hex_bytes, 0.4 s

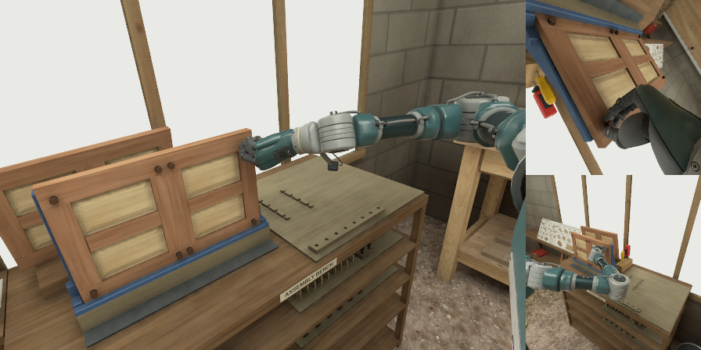R -52 252 705, -61 -8 79, -71 49 -50, 4, tips 14 36 124, 23 55 126, 5 54 125, -10 43 56, -22 41 51. Base. Camera 567, -3 43 90, 100 8 0

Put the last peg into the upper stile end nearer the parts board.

801807802800800800EB17DB6FA85B8178BD83E7F687B833800800800800800800800800800
